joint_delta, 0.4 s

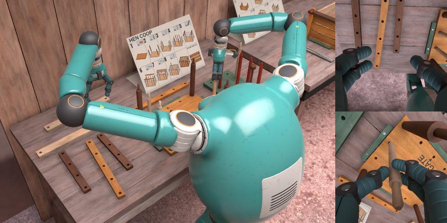R joints 96 75 -76 118 105 -83 -79, 392 -210 216, -2 6 -100, -79 61 5, 4, tips 0 -10 145, 12 9 146, -12 13 146. L joints 107 89 -79 104 -69 98 -46, 415 343 324, 0 1 -100, 9 -100 -1, 56, tips 0 37 146, 12 -36 147, -12 -36 147. Torso joints 481. Base. Camera -633 702 1179, 64 -41 -65, -54 -84 -1

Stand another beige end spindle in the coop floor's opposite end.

R487497495497487510496496t500505498i500500500m500491497 L500500500500500500500499t500500500i500500500m500500500 B500500500
